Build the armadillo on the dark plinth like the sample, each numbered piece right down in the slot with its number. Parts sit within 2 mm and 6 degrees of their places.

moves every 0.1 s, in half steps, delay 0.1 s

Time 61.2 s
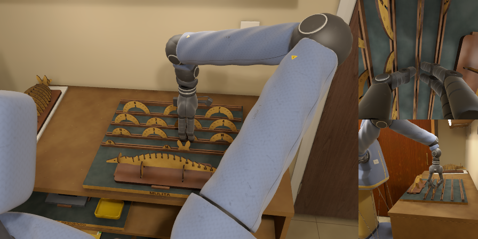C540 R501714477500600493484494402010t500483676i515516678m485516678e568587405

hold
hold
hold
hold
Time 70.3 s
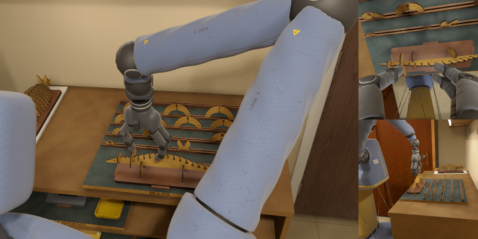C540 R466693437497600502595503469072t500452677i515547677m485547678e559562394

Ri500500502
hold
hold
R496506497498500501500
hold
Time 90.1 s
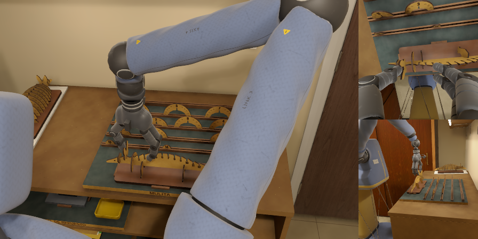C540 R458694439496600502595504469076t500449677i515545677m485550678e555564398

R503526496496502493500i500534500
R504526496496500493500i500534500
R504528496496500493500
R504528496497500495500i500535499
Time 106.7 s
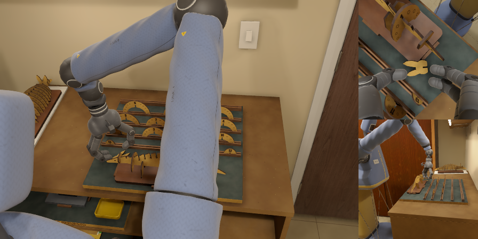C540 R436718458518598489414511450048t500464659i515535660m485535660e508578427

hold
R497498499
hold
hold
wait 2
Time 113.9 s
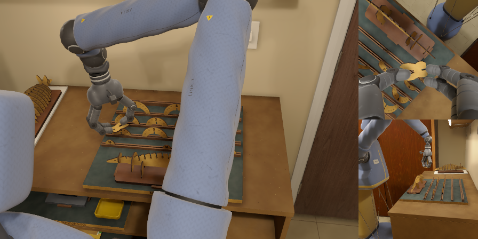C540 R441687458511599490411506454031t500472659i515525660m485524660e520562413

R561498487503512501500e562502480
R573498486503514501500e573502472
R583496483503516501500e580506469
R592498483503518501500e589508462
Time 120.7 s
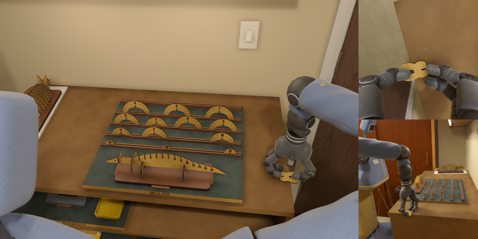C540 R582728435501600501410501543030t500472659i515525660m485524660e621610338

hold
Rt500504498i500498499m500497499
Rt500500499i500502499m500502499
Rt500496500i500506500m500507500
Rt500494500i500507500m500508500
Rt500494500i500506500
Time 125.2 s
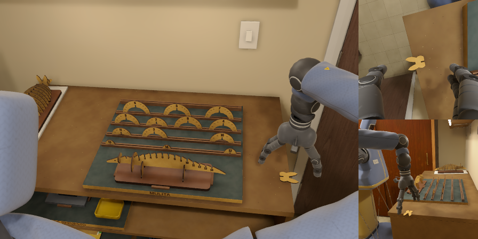C540 R582713435501600501409501542148t500413677i515584679m485584679e620605335

R499496498499492498500t500509499i500489499m500490499
R498496496499486498500t500507500i500489500m500489500
R498496496500480500500t500506500i500489500m500489500
R501498497500472500500t500506500i500488500m500488500
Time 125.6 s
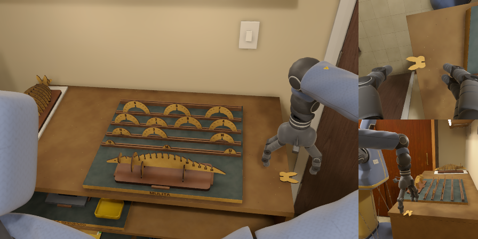C540 R582713435502600501406501535121t500425677i515569678m485570678e620605335

R503498496500462500500t500507500i500488500m500489500
R503496496500452500500t500508500i500488500m500489500e503502492
R504496496500444500500t500508500i500488500m500488500
R504496496500436500500t500509500i500488500m500488500e501498493
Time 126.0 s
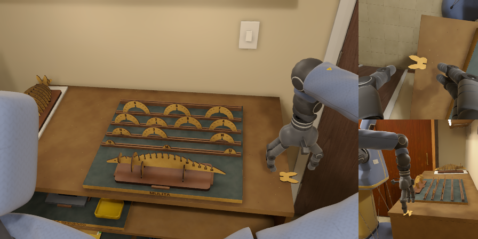C540 R583713434501600501400501504099t500434677i515555678m485556678e620605334

R504498496502430499500t500509500i500488500m500488500
R505496497502426499500t500510500i500488500m500488500
R506496495499424498500t500510500i500488500m500488500e502500495
R506496495499424498500t500509500i500488500m500488500e500496496
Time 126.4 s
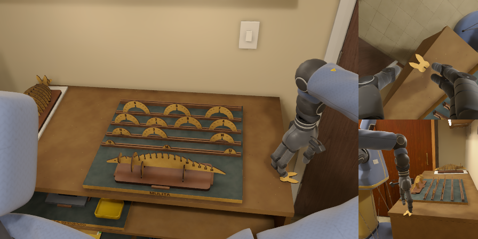C540 R585713434500600502412500453073t500446677i515540678m485541678e621606332

R506496495499424498500t500511500i500488500m500488500e500496496
R506496495500422500500t500512500i500488500m500487500e502502495
R507496496500422500500t500512500i500495500m500489500e502500495
R506498495502424499500t500513500i500494500m500494500e500498496
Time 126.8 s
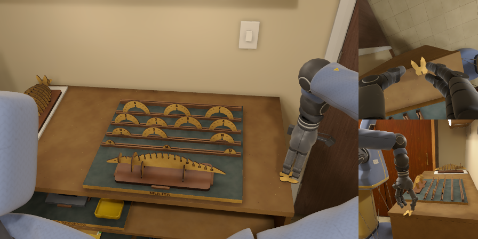C540 R587713433499600501452500412045t500459677i515526678m485527678e620604331

R504498496502422499500t500513500m500497500
R504496496500422500500i500499500
R504496496499422498500t500507497i500493498m500493498e498496501
R504496496499422498500t500504500i500499500m500499500
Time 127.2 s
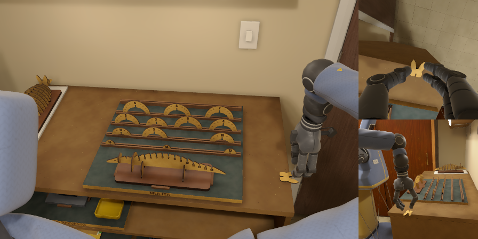C540 R589713432498600500508500400027t500473677i515522678m485522678e620604330

R505496497500422500500t500506499i500495499m500496499e506518499
R507496496500422500500t500512496i500492497m500493497
R508498494502426499500t500500501i500502500m500502500
R506500495504430507500
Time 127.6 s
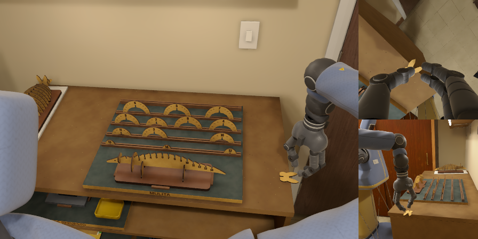C540 R590713432498600499562500422010t500483674i515515676m485515676e621605330

R506508495509436522500t500494502i500506502m500506502
R509516496514444538500e529580445
R513526494522452556500e529596434
R513534494526458570500
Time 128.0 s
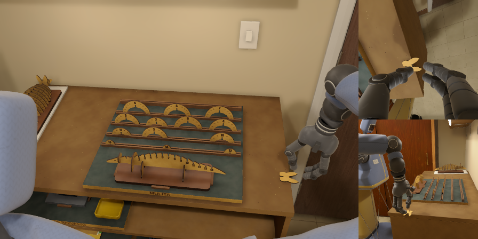C540 R591715431477597502588521457022t500477676i515521678m485521678e624614323

R511536495528468573500
R508534498528478569500
R505530497523488560500
R504522496518494545500
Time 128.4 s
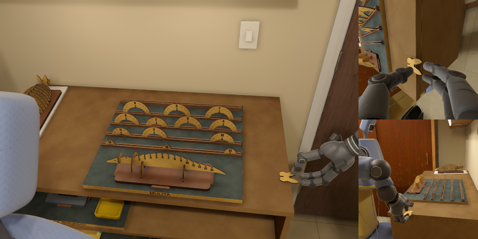C540 R593723431431572510571569485022t500477676i515521678m485521678e628629315

R503508496510498524500
R499500498504498509500
hold
hold
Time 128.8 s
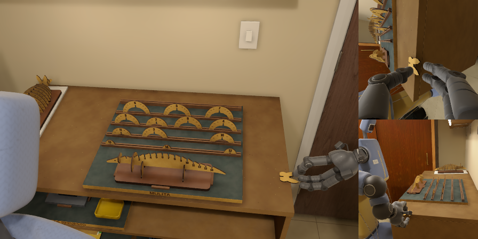C540 R593725430420559512559580491022t500477676i515521678m485521678e628633315

R497496499500502500500
hold
hold
hold
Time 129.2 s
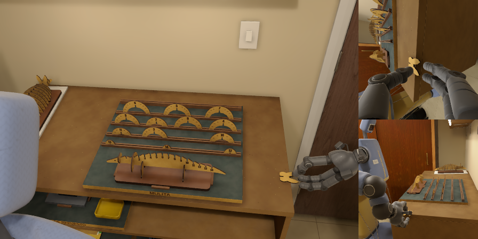C540 R593725430420559512558581491022t500477676i515521678m485521678e628634314

hold
R495498498
R494500501
R490500503
R488500504499500503500e500508513
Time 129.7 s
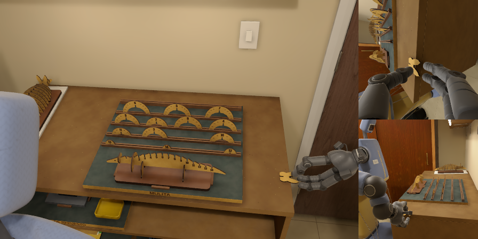C540 R593726431420559512558581491022t500477676i515521678m485521678e628634314

R488502504e502512513
R490502503e499508512
R488498504e502506508
R487498500
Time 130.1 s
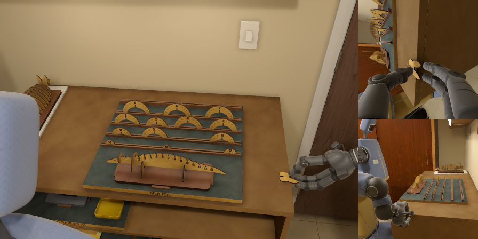C540 R591727432420558512557581490022t500477676i515521678m485521678e628635315

R487498500
R487498500
R487496500
R488492499e503510501
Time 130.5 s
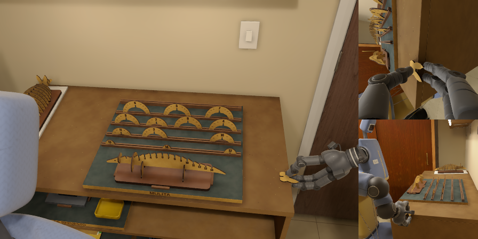C540 R588727432420558512558581490022t500477676i515521678m485521678e628636315

R493490499
R496490497
R497486499
R497486499
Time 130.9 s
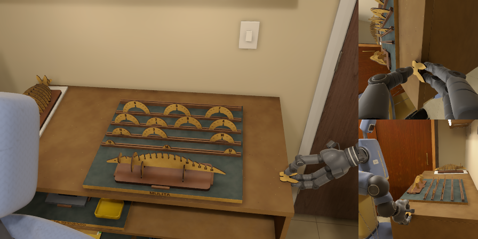C540 R587725432420558512557581490022t500477676i515521678m485521678e628638314

R496486500
R495486498
R495484498
R495484498
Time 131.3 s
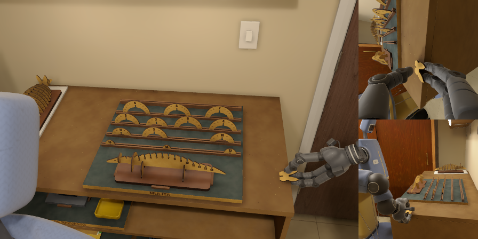C540 R587723433420558512557581490022t500477676i515521678m485521678e628637314

R493486499
R493486499
R491486500
R493490499
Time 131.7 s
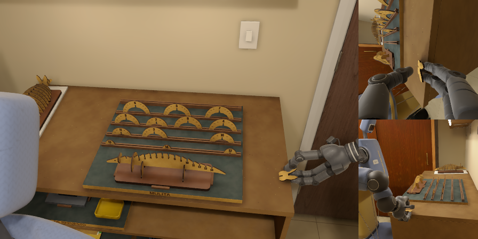C540 R586721433420558512557581490022t500477676i515521678m485521678e628637313

hold
hold
Rt500502500i500498500m500498500
Rt500504500i500495500m500495500
hold
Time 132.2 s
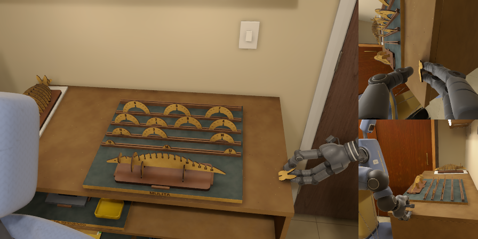C540 R586720433420558512557581490020t500478676i515520678m485521678e628637313

Rt500504500i500495500m500495500
Rt500504500i500495500m500495500
Rt500504500i500495500m500495500
Rt500504500i500495500m500495500
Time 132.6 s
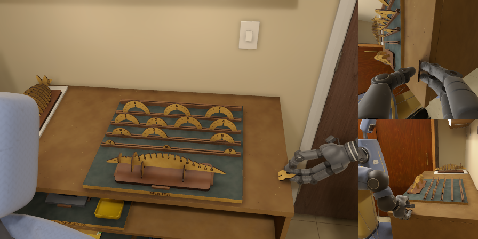C540 R586720433420558512557581490009t500483676i515514678m485514678e628637313

Rt500504500i500495500m500495500
Rt500504500i500495500m500495500
Rt500504500i500496500m500496500
Rt500499500i500499500m500499500
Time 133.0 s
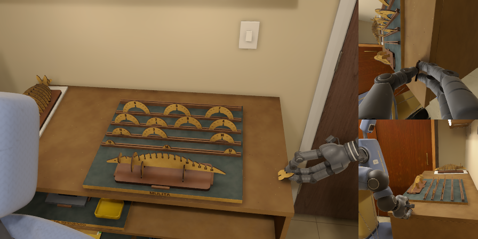C540 R586720433420558512557581490000t500487676i515509678m485509678e628637313

Rt500504498i500496498m500497498
Rt500509496i500493497m500493497
Rt500513494i500490495m500491495
Rm500491496
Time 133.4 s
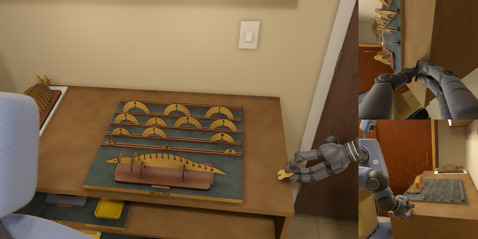C540 R586720433420558512557581490000t500489676i515508678m485507678e628637313

Ri500490495m500491496
Ri500490496
hold
hold
hold
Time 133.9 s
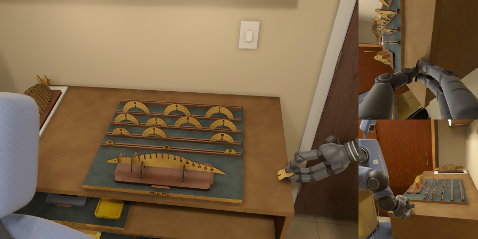C540 R586720433420558512557581490000t500489675i515507678m485507677e628637313

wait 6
R497490499
R497484499
R496474497
R495466498
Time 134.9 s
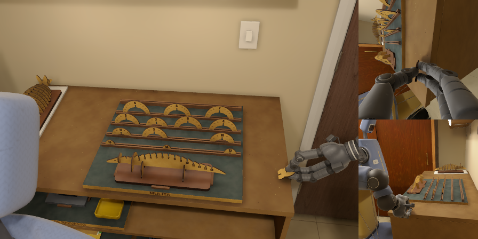C540 R586719433420558512557581490000t500489675i515507678m485507677e628637313

R484460499
R472462503
R466470504
R466480504
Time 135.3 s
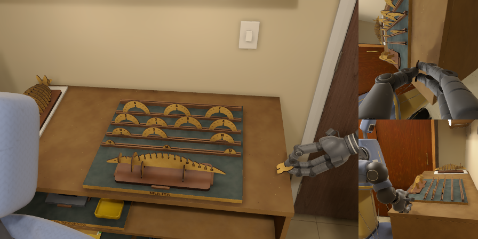C540 R583712433420558512558581490000t500489675i515507678m485507677e629636311

R472490503
R480496501
hold
R495496498
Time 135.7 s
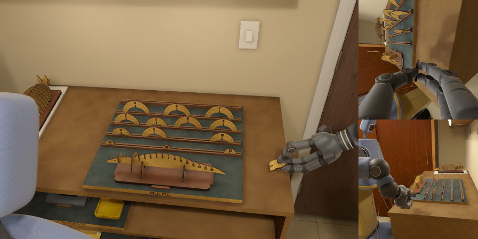C540 R577710434420558512558581490000t500489675i515507678m485507677e629637311

hold
hold
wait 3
R491492500499500494500
R480482501497500481500
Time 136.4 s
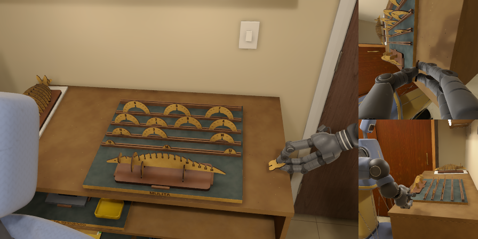C540 R577710434420558512557581490000t500489675i515507678m485507677e629637311

R460462504494500461500e495464525
R441446507490500440500e493440544
R428438509488500428500e482412576
R428438509489500425500e472404601
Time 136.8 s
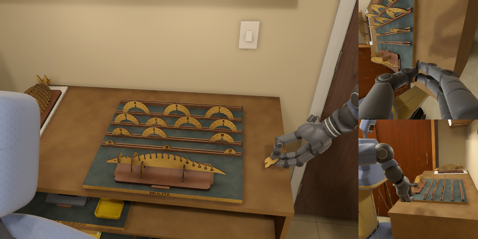C540 R570704436438578509577563487000t500489675i515507678m485507677e628630316

R442448509490500436500
R453460505490500449500
R460466504492500457500e454404586
R464472504494500465500e450400570
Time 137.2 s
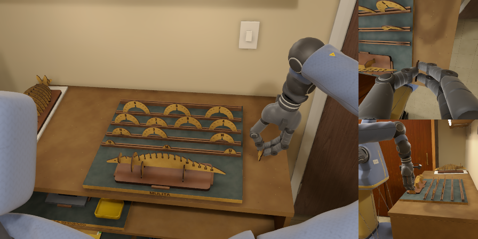C540 R559694437480598503597520483000t500489675i515507678m485507677e621610336

R471476501496500475500e455418549
R481484498497498486500e470450529
R488488499e482470513
R481490498e484472508
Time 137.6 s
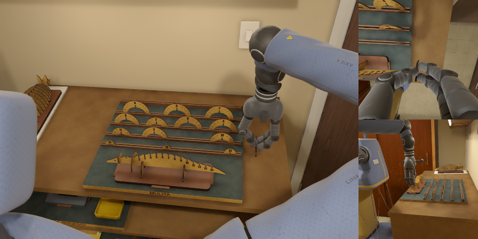C540 R554689438500600500599500484000t500489675i515507678m485507677e612592347

R464488500e479462508
R438484502i500489495m500492497e472460521
R416482502498500501500e471466535
R394482502499500503500e465472547
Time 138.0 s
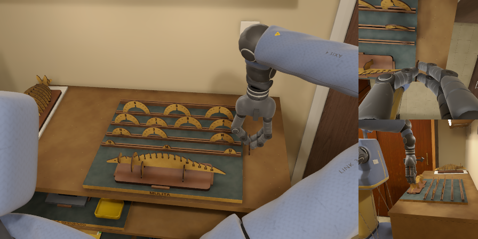C540 R546687438500600500599500484000t500489675i515507678m485507677e607584350

R378484503500500504500e459474556
R368484504e452472564
R365484503498500505500e445472568
R361488505e442478572
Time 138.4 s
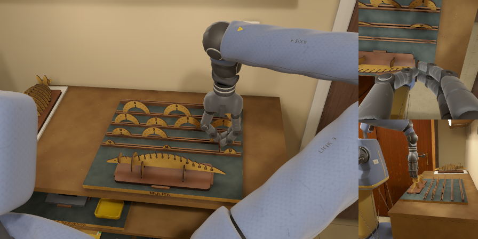C540 R522684439499600499599501484000t500489675i515507678m485507678e596576363

R361490505500500504500e437482574
R361496505500500504500e436484572
R361500505499500507500e431490572
R363504504e429496573
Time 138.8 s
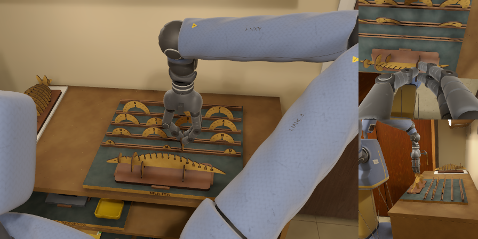C540 R492683441497600499599502484000t500489675i515507678m485507678e580569379

R366508505498500505500e428500574
R374514503e428506572
R387516503501500506500e439520566
R411518502e459532556
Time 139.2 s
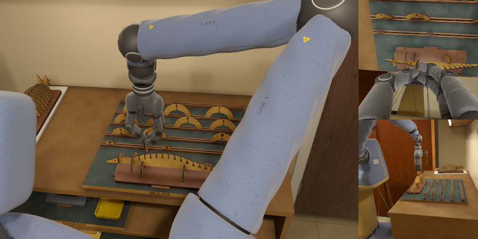C540 R464685442495600497599504484000t500489675i515507678m485507678e562567396

R436518503
R461514502
R478510500
R490506498
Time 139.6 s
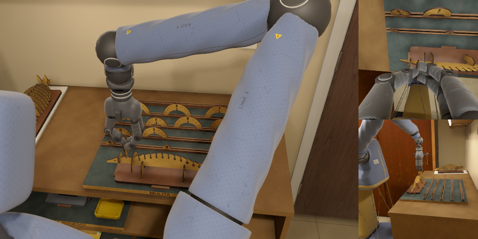C540 R449689443494600498598506484000t500489675i515507678m485507678e553571405

hold
hold
hold
hold
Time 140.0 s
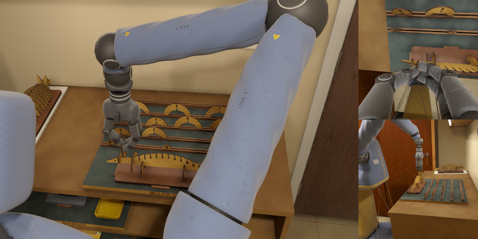C540 R448690443493600498598507484000t500489675i515507678m485507678e553572406

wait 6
R498500496
R498500496502498499500
R500498496
R499498494504498500500
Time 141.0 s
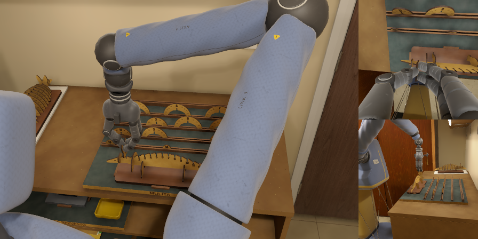C540 R449691443493600499599507484000t500489675i515507678m485507678e553572406

R499500494504498500500
R500504496
R499508498
R497510499
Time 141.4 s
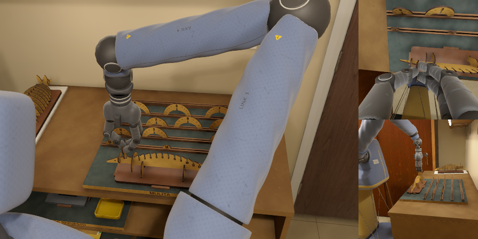C540 R449691442493600501599507486000t500489675i515507678m485507678e553572406

R497508499
R496504497
R496502497
hold
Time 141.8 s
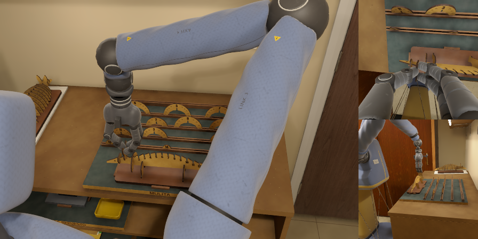C540 R449693442493600500599507486000t500489675i515507678m485507678e553573407

hold
hold
R499498498t500507497i500492496m500494497
Rt500502499i500498499m500498499
Rt500499500i500501500m500501500
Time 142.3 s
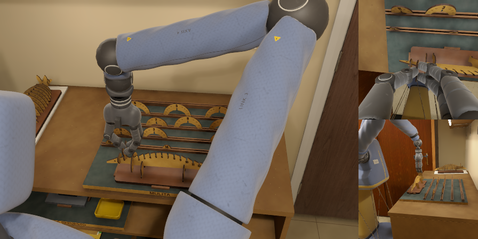C540 R449693442493600500599507486000t500489675i515507678m485507678e553573407

R497496499t500498500i500502500m500502500
R497494499t500497500i500503500m500504500
R496490497t500496500i500505500m500505500
R496484497t500492500i500509500m500509500
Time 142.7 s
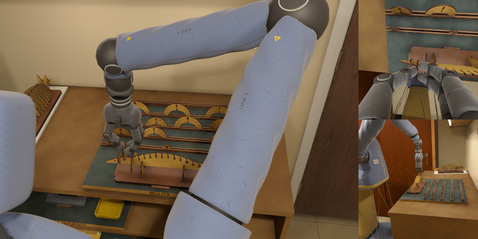C540 R449693442493600500599507486002t500486676i515510678m485510678e553573407

R498480496t500495500
R499482498t500497501
R497486499
hold
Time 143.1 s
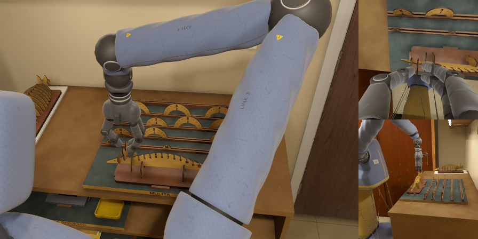C540 R449689442493600500599507486015t500480676i515518678m485518678e554572405

hold
hold
R507498496501502502500t500491500i500509500m500509500
R516500492502506504500t500483500i500517500m500517500
R530500487501512506500t500477500i500524500m500524500
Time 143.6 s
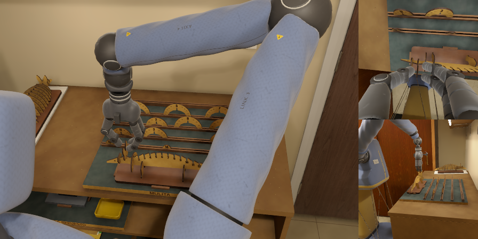C540 R449689442492600501599508485019t500478677i515520678m485520678e555572405

R539500485500516509500t500477500i500524500m500524500e568522466
R544500485498518510500e572524461
R538500486500516509500
R522502491500510504500
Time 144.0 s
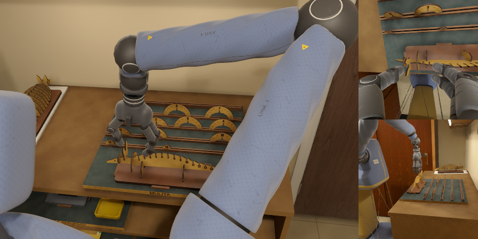C540 R458690439486599502596514474073t500451677i515547678m485547678e567575398

hold
hold
R496498497500500500500
hold
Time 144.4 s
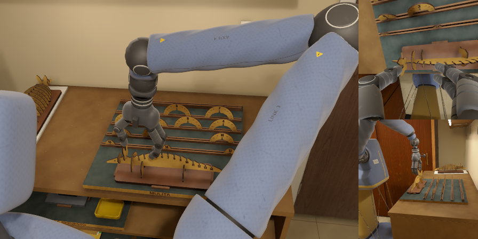C540 R461690438484599503594516470078t500449677i515549678m485549678e572577396

hold
hold
R497498499
hold
hold
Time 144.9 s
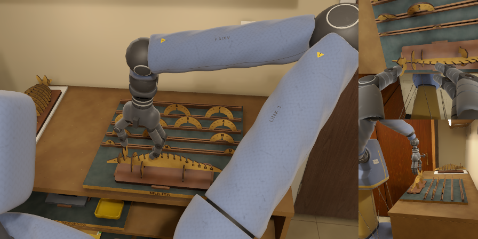C540 R461690438484599503594516470078t500449677i515549678m485549678e572578395

R497498499500500504500
R497500499501500506500
R497504499
R496506497
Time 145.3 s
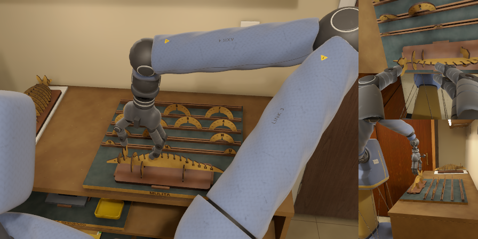C540 R461690438481598503594519470078t500449677i515549678m485549678e574579394

R495506498
R495508498
hold
hold
